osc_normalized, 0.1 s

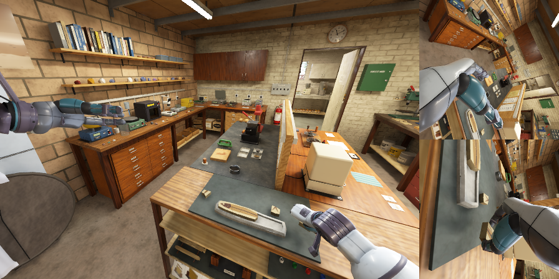R 662 -369 77, 33 -51 -79, 85 52 1, 25, tips 21 26 153, 23 89 154, 9 54 82. L 532 336 592, 55 -82 -14, -75 -57 35, 119, tips 21 14 152, 30 -130 154, 6 -130 154. Camera 127 11 699, 91 11 -39, 12 -99 0

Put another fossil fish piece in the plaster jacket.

[0.005, 0.045, 0.023, -0.002, 0.005, 0.136, 0.82, 0.000, 0.000, 0.000, 0.000, 0.000, 0.000, 0.000, 0.000, 0.000, 0.000, 0.000, 0.000, 0.000, 0.000, 0.000, -1.00, 0.000, 0.000, 0.000, 0.000, 0.000, 0.000, 0.000, 0.000, 0.000]
